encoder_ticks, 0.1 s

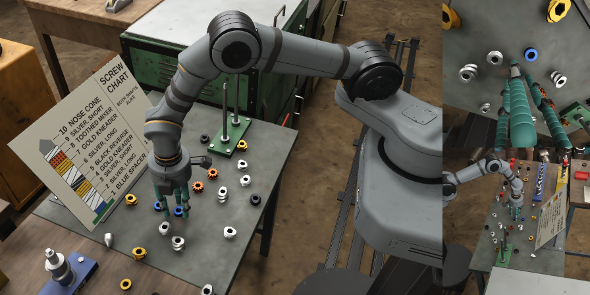R joints 35 -60 65 85 -9 35 -59, 572 83 23, -1 0 -100, 96 -27 -1, 43. Torso joints 818. Base. Camera 265 612 841, 23 -67 -70, -95 -32 -1
2449,1371,2792,3011,1949,2447,1376,43,818,0,0,2048

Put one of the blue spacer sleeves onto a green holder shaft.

2448,1372,2798,3009,1950,2443,1377,43,818,0,0,2048
